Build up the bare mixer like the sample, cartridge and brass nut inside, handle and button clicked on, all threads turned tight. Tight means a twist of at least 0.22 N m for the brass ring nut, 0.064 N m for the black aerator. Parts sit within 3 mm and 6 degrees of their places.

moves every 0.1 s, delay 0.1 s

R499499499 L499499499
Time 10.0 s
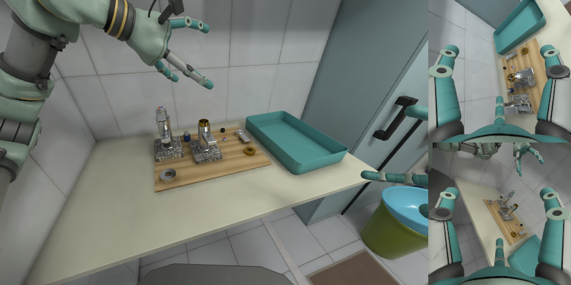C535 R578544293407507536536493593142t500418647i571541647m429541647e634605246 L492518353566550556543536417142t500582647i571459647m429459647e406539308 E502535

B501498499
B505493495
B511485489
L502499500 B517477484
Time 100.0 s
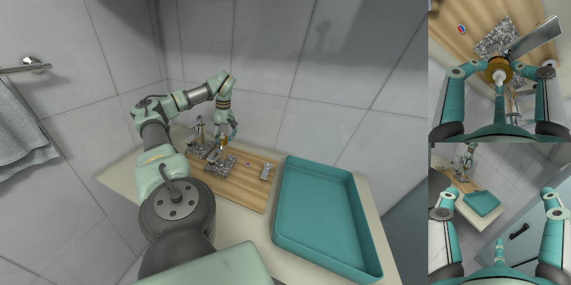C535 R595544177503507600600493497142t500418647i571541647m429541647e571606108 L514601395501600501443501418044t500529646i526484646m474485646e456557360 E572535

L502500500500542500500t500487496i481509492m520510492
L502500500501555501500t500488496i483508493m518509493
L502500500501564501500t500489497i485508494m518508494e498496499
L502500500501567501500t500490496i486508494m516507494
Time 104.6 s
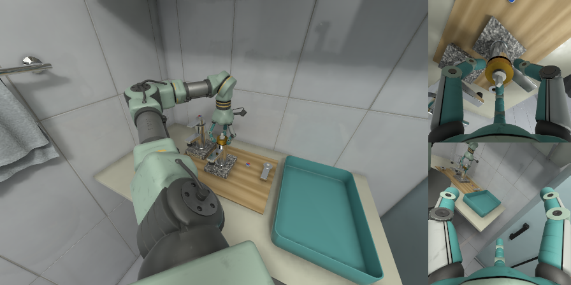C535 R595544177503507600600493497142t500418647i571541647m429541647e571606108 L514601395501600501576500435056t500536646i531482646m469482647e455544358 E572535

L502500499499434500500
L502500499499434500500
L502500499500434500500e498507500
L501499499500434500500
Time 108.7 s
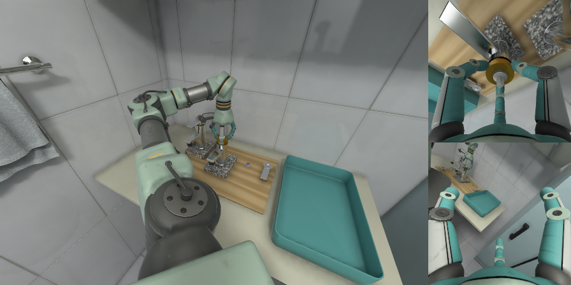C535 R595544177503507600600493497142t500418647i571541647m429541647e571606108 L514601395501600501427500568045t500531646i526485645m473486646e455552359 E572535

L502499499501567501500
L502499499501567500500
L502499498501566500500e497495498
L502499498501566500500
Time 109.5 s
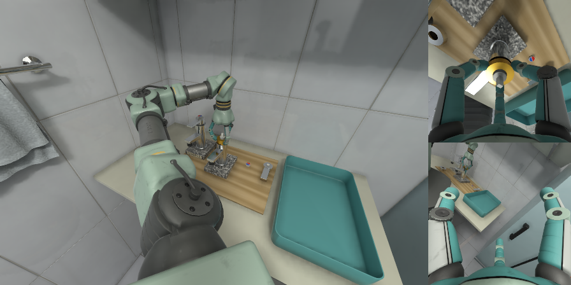C535 R595544177503507600600493497142t500418647i571541647m429541647e571606108 L514601395501600501574499568045t500531646i527486646m474485646e455548358 E572535

L502499498500566500500i483510493m516509493
L502499498500566500500e499495499
L502499499500566500500
L502499498501567500500
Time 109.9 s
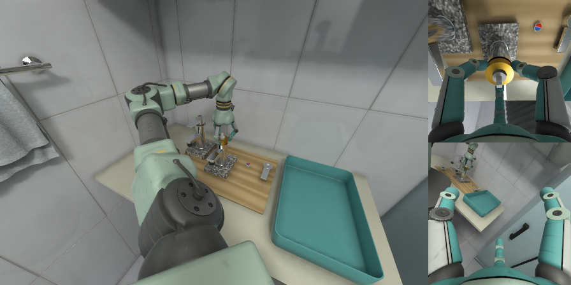C535 R595544177503507600600493497142t500418647i571541647m429541647e571606108 L514602395501600500600499492045t500531646i527485646m474485646e455546358 E572535

L502499498501567500500e498494498
L502499498501566501500
L502499499500566501500
L502499499500566501500e500495499
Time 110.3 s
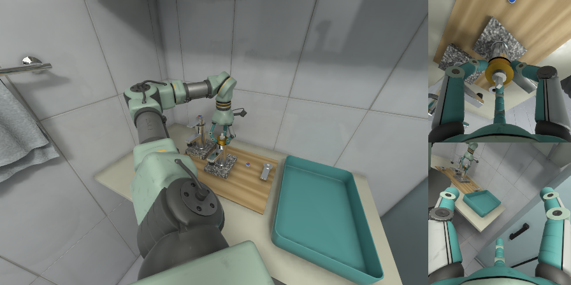C535 R595544177503507600600493497142t500418647i571541647m429541647e571606108 L514602395501600501553500415045t500530646i527485646m473485646e455543358 E572535

L502498499500566500500
L501499499501562500500
L501499499501543500500
L502499499500522500500
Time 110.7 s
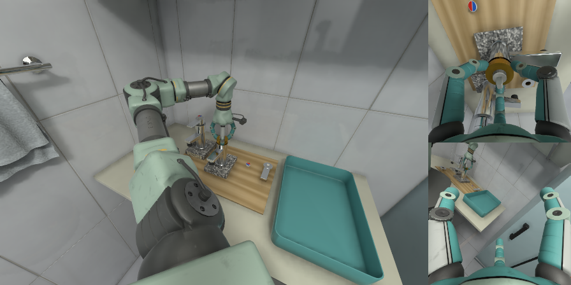C535 R595544177503507600600493497142t500418647i571541647m429541647e571606108 L514602395501600501485501401045t500530646i526485646m473485646e455542357 E572535

hold
hold
hold
L502498499500498500500t500490497i488509495m513507496
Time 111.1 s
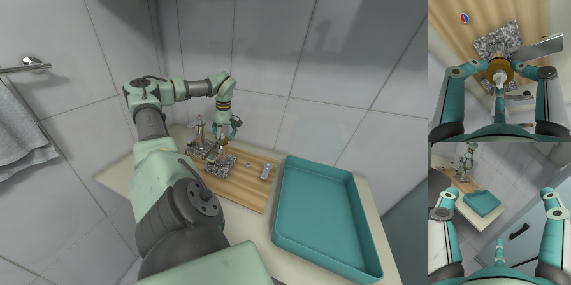C535 R595544177503507600600493497142t500418647i571541647m429541647e571606108 L514602395501600500466501406045t500530646i526485646m473485646e455541357 E572535

L502498499500495500500t500497499i496503499m504503499
L502499499500485500500t500501500i501500500m499500500
L501499498500473500500t500502500i502498500m498499500e498504500
L501499498500456500500t500502500i502498500m498499500
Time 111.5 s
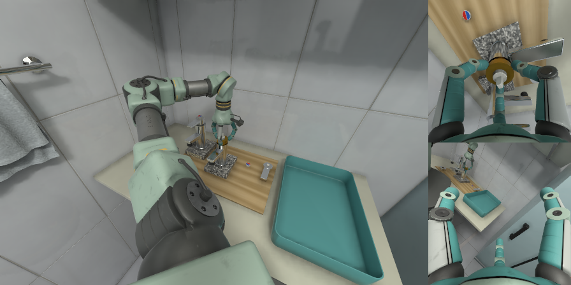C535 R595544177503507600600493497142t500418647i571541647m429541647e571606108 L514602395501600501482501402049t500532646i528485646m471484646e455541357 E572535

L502499499499444500500
L502500500499437500500e499509501
L502500500499434500500
L501500499500434500500i501499500
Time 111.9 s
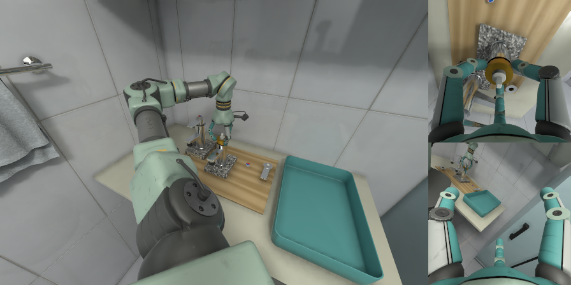C535 R595544177503507600600493497142t500418647i571541647m429541647e571606108 L514602395501600500543500410051t500534646i529483646m470483646e455543358 E572535

L501499499500434500500t500501500m499499500
L501499499500434500500t500502500i501499500e499507501
L502499499499434500500i501499500m499499500
L502499499499434499500
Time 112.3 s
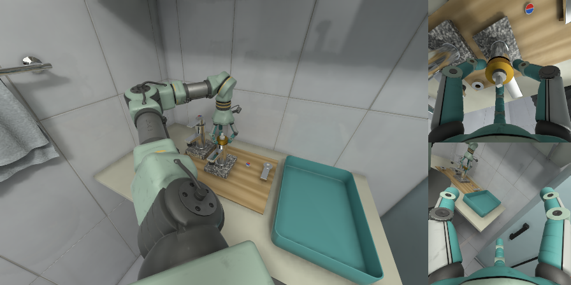C535 R595544177503507600600493497142t500418647i571541647m429541647e571606108 L514602395501600501596499471054t500535646i530482646m469483646e455545358 E572535

L502500499499434500500
L502500499500434500500e498508500
L502499499500434500500i501500500
L502499499500434500500
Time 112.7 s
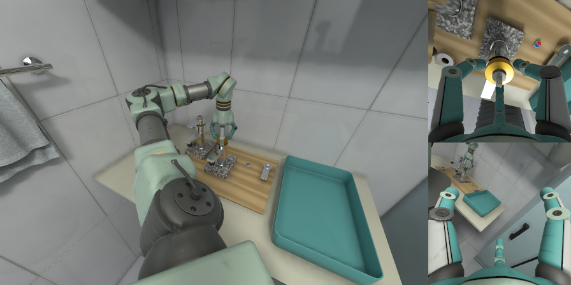C535 R595544177503507600600493497142t500418647i571541647m429541647e570606108 L514602395501600501586499551055t500536646i531482646m469483646e455548358 E572535

L501499499499434500500
L501499499499434499500
L501499499499434499500e498508500
L501500499500434500500
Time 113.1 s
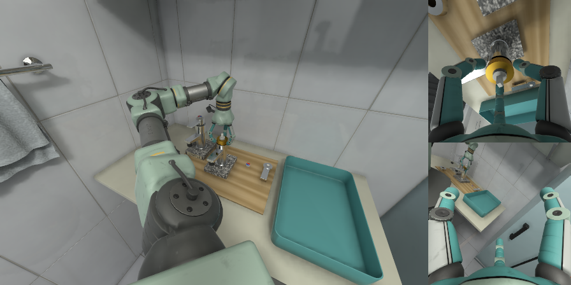C535 R595544177503507600600493497142t500418647i571541647m429541647e570606108 L514602395501600501521499598055t500536646i531482646m469482646e455550359 E572535

L502500499499434500500
L502500499499434500500
L502499499499434500500
L502499499499434500500e499506500
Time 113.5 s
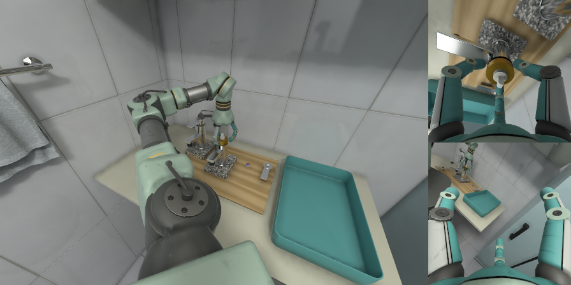C535 R595544177503507600600493497142t500418647i571541647m429541647e570606108 L514602395501600501443500582055t500536646i531482646m469482646e455552359 E572535

L502499499499434500500
L502499500500434500500
L501500499500434500500
L501500499500434500500e499508501
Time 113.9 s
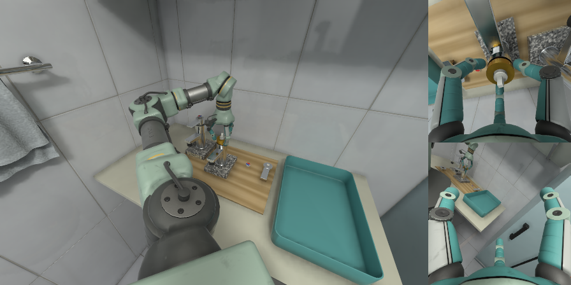C535 R595544177503507600600493497142t500418647i571541647m429541647e571606108 L514601395501600501401501514055t500536646i531482646m469482646e455554359 E572535

L501500499499434499500
L502499499499434499500
L501499499499437500500
L501499499500456500500
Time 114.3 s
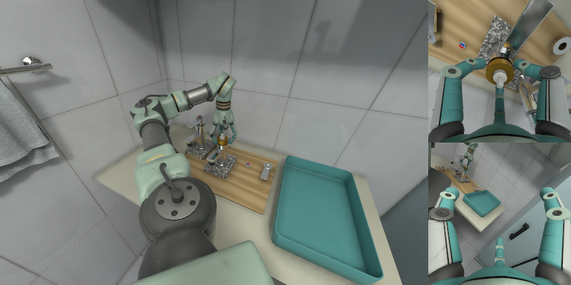C535 R595544177503507600600493497142t500418647i571541647m429541647e571606108 L514602395501600501423501436055t500536646i531482646m469482646e456556359 E572535

hold
L502499499500495500500
hold
hold
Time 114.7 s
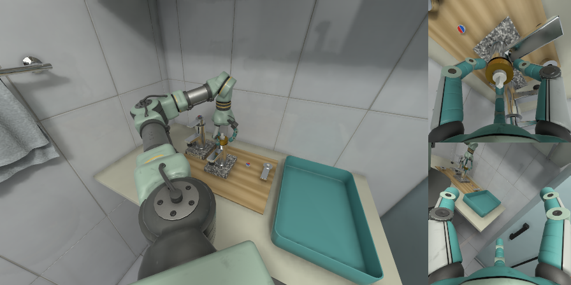C535 R595544177503507600600493497142t500418647i571541647m429541647e571606108 L514602395501600501444501417055t500536646i531482646m469482646e456557359 E572535

L501500499500501500500t500497500i497502500m503502500
L501500499500504500500i496502500m504502500
L501500499500515500500t500496500m504502500
L502499499500528500500t500496500i496502500m500499500
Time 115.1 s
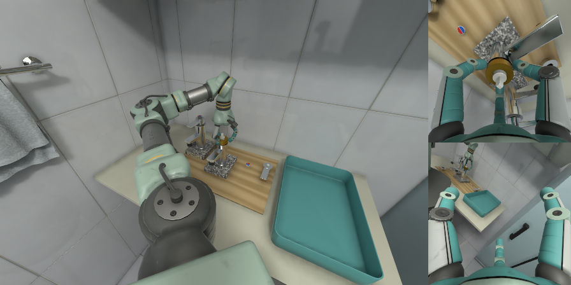C535 R595544177503507600600493497142t500418647i571541647m429541647e570606108 L514602395501600501441501419050t500533646i529484646m471484646e456557359 E572535

L502499499501544501500t500498500i496502499m505502499
L502499499501556501500t500493498i490506496m512507496e498498499
L501500499501563501500t500487495i484510493m520511492
L501500500500566500500t500487495
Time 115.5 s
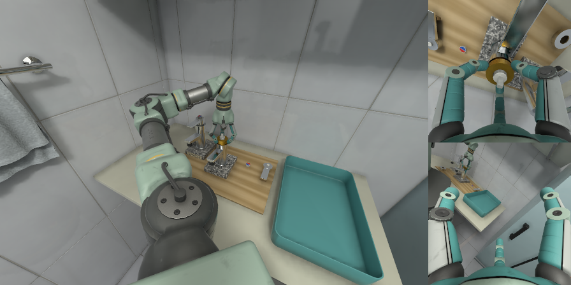C535 R595544177503507600600493497142t500418647i571541647m429541647e570606108 L514602395501600501407501462046t500531646i526485645m472485646e456555359 E572535

L501499499501566500500
L502499499501566500500m518511492
L502499499501566501500i485508494e498497499
L502499499501567501500
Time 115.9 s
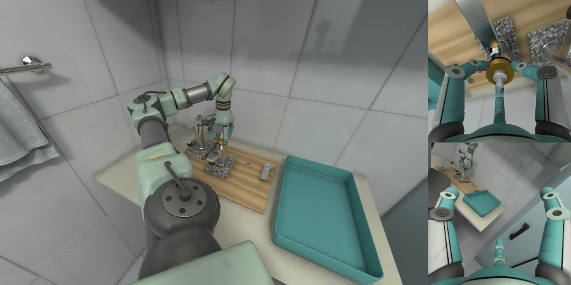C535 R595544177503507600600493497142t500418647i571541647m429541647e571606108 L514602395501600501409501542045t500531646i525486645m473485646e455553359 E572535

L502499499501567501500
L502499499501566500500
L502499499501566501500
L502499499501566501500e500496500
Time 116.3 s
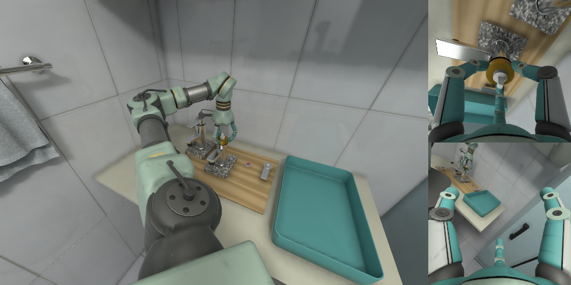C535 R595544177503507600600493497142t500418647i571541647m429541647e571606108 L514602395501600501470500595045t500531646i526486645m473485646e455552359 E572535

L502499499501566501500
L503499499500566500500
L502499499500566500500m517511493
L503499498501567500500e497496498
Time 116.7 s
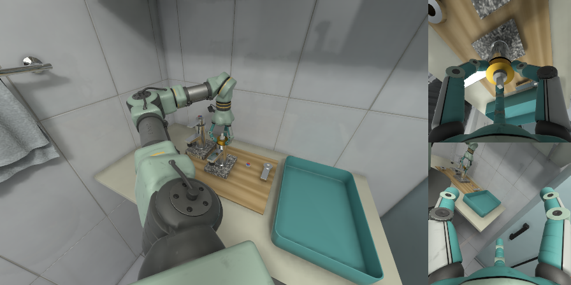C535 R595544177503507600600493497142t500418647i571541647m429541647e571606108 L514602395501600500558499581045t500531646i526486645m473485646e455549358 E572535

L503499498501567500500
L503499498501567500500
L502499498501566501500
L502499498501566501500t500487495m516512493e499495499
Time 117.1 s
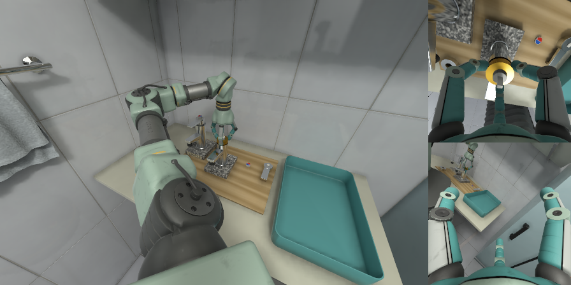C535 R595544177503507600600493497142t500418647i571541647m429541647e571606108 L514602395501600501599499512045t500531646i526486645m473485646e455547358 E572535

L502499498500566501500
L502499498500566500500
L502499498500566500500
L502499498501566500500e498494498
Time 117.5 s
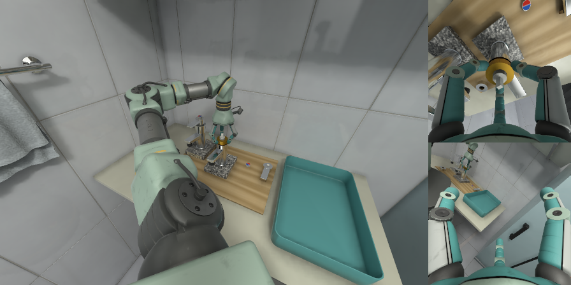C536 R595544177503507600600493497142t500418647i571541647m429541647e570606108 L514602395501600501583500444045t500531645i526485645m473485646e455546358 E572535

L502499498501566501500
L502499498501566501500
L501499498500566501500e498495498
L501499498500563500500
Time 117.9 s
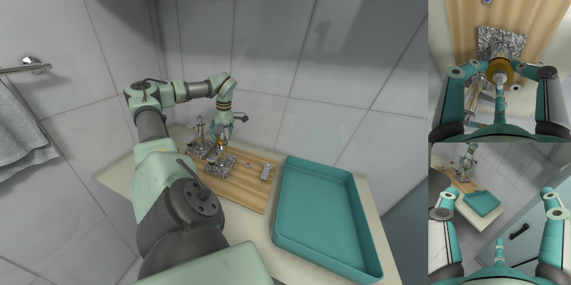C535 R595544177503507600600493497142t500418647i571541647m429541647e570606108 L514602395501600501515501401045t500530645i525485645m473485646e455543358 E572535

L501499498500544500500
hold
hold
hold
